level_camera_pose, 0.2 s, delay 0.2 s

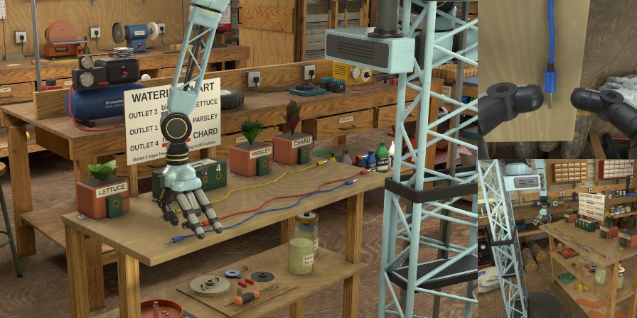R -158 687 1797, 3 100 -4, 67 -5 -74, 25, tips 0 -25 158, 30 125 157, 0 23 160, -30 125 157. Base. Camera 735, 0 27 96, 100 0 0
R460672699503600496567495426025t500500500i500500500m500500500r500500500 B500500500

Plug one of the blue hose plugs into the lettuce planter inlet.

R460676700503600496568495427025
